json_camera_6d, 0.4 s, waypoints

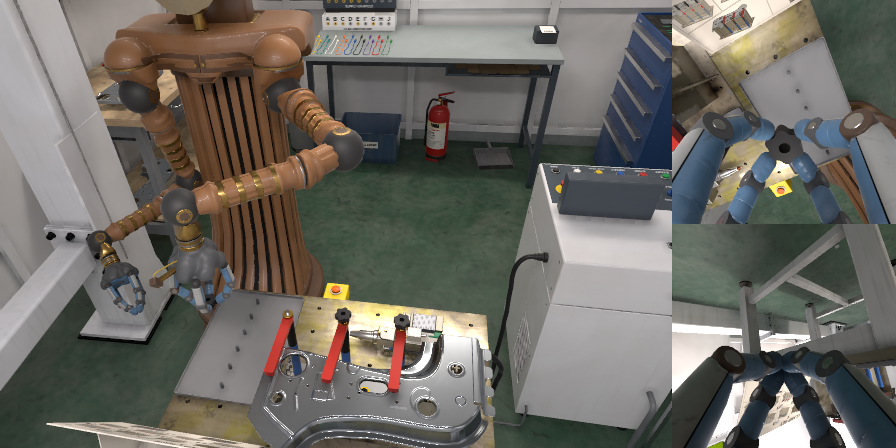R -700 297 1688, 54 83 -17, 70 -55 -45, 6, tips 0 -14 178, 11 -2 179, 1 11 179, -10 -1 179. L -320 187 1206, 5 79 61, -99 11 -6, 35, tips 0 29 177, 27 0 178, 0 -26 177, -27 0 178. Base. Camera 1233, -5 -78 -62
{"right": {"position": [-0.700, 0.297, 1.688], "rotation": [0.465, -0.124, 0.876, 0.704, -0.548, -0.451], "gripper": 0.006, "thumb": [0.000, -0.014, 0.178], "index": [0.011, -0.002, 0.179], "middle": [0.001, 0.011, 0.179], "ring": [-0.010, -0.001, 0.179]}, "left": {"position": [-0.320, 0.187, 1.206], "rotation": [0.118, 0.603, -0.789, -0.992, 0.110, -0.064], "gripper": 0.035, "thumb": [0.000, 0.029, 0.177], "index": [0.027, 0.000, 0.178], "middle": [0.000, -0.026, 0.177], "ring": [-0.027, 0.000, 0.178]}, "base": [0.000, 0.000, 0.000]}

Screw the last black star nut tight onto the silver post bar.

{"right": {"position": [-0.700, 0.298, 1.689], "rotation": [0.466, -0.126, 0.876, 0.703, -0.548, -0.453], "gripper": 0.000, "thumb": [0.000, -0.012, 0.177], "index": [0.006, -0.003, 0.177], "middle": [0.001, 0.008, 0.177], "ring": [-0.006, 0.000, 0.177]}, "left": {"position": [-0.172, 0.176, 1.211], "rotation": [0.271, 0.592, -0.759, -0.961, 0.206, -0.182], "gripper": 0.021, "thumb": [0.000, 0.020, 0.174], "index": [0.010, -0.002, 0.170], "middle": [0.000, -0.011, 0.170], "ring": [-0.011, 0.000, 0.170]}, "base": [0.000, 0.000, 0.000]}
